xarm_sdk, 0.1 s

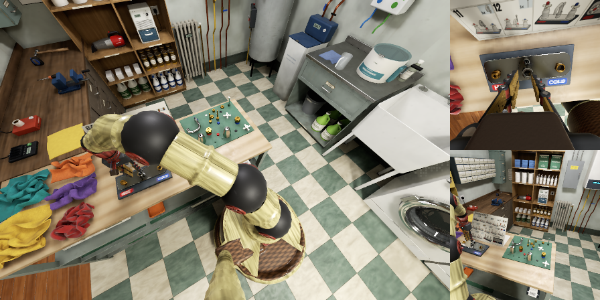R 501 503 112, 0 1 -100, 0 -100 -1, 31. Base. Camera 39 174 860, 46 -19 -86, -38 -93 1
arm.set_servo_cartesian([501.0, 502.9, 112.2, -179.7, -0.1, -0.1])
arm.set_gripper_position(200)
base.move(0.0, 0.0, 0.0)

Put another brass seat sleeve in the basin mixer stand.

arm.set_servo_cartesian([513.8, 439.1, 119.7, -180.1, 0.1, -0.1])
base.move(0.0, 0.1, 0.0)
